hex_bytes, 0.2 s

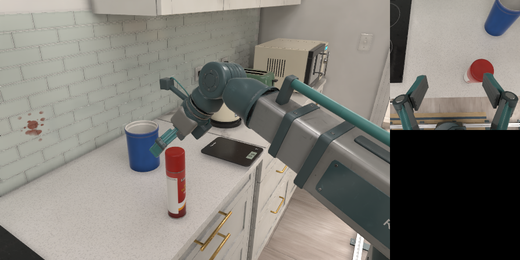R -68 322 614, -53 78 34, 53 0 85, 88. Base. Camera 595, 0 42 91, 100 0 0

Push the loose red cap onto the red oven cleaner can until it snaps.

done
